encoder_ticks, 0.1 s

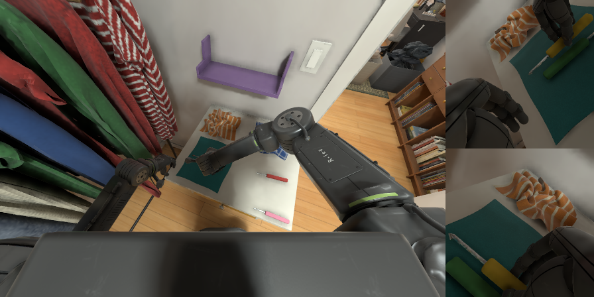R joints 75 0 -125 87 -147 68 -44, 466 85 857, 4 15 -99, 97 -25 0, 11, tips 13 27 104, 17 52 105, 3 51 105, -11 49 102, -23 49 92. L joints -14 36 -8 124 29 -63 3, 396 247 893, 0 0 -100, -93 38 -1, 29, tips 12 -18 105, 18 -60 105, 3 -60 105, -11 -60 102, -23 -62 92. Torso joints 839. Base. Head 0 57. Camera 126 27 1497, 54 -1 -84, 0 -100 2
2897,2044,624,3038,371,2826,1542,11,13,27,104,17,52,105,3,51,105,-11,49,102,-23,49,92,1884,2456,1958,3457,2383,1337,2084,29,12,-18,105,18,-60,105,3,-60,105,-11,-60,102,-23,-62,92,839,0,0,2048,2049,2700

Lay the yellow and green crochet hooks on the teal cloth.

2886,2049,635,3035,362,2831,1532,0,12,41,100,17,44,102,4,47,103,-10,46,101,-23,49,92,1885,2456,1958,3458,2383,1335,2085,29,13,-19,105,18,-60,105,3,-59,105,-11,-61,102,-23,-62,92,838,0,0,2048,2049,2699
